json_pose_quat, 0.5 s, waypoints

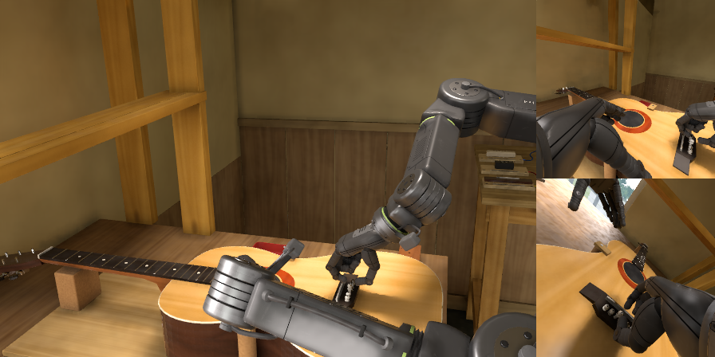R 516 118 1013, 8 1 -100, 99 8 8, 5, tips 14 27 91, 15 52 91, 5 36 62, -8 33 54, -18 33 49. L 597 270 1075, -25 -68 -68, -87 48 -16, 81, tips 13 10 103, 18 -89 104, 3 -90 105, -11 -90 102, -24 -88 86. Base. Camera 318 904 1479, 38 -87 -32, -92 -39 -4
{"right": {"position": [0.516, 0.118, 1.013], "rotation": [0.026, 0.679, 0.733, 0.029], "gripper": 0.005, "thumb": [0.014, 0.027, 0.091], "index": [0.015, 0.052, 0.091], "middle": [0.005, 0.036, 0.062], "ring": [-0.008, 0.033, 0.054], "little": [-0.018, 0.033, 0.049]}, "left": {"position": [0.597, 0.270, 1.075], "rotation": [0.300, 0.440, -0.805, 0.260], "gripper": 0.081, "thumb": [0.013, 0.010, 0.103], "index": [0.018, -0.089, 0.104], "middle": [0.003, -0.090, 0.105], "ring": [-0.011, -0.090, 0.102], "little": [-0.024, -0.088, 0.086]}, "base": [0.000, 0.000, 0.000]}

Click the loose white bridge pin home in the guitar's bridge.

{"right": {"position": [0.507, 0.118, 1.018], "rotation": [0.019, 0.679, 0.733, 0.020], "index": [0.016, 0.052, 0.091], "little": [-0.017, 0.033, 0.049]}}
